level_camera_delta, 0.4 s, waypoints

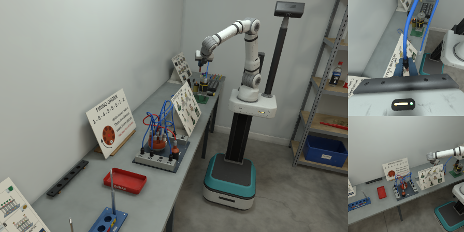R 205 428 1625, -8 72 69, 100 4 8, 13. Base. Camera 1716, 3 45 89, 100 -6 0

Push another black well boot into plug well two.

R479579359528481505487 B500500500
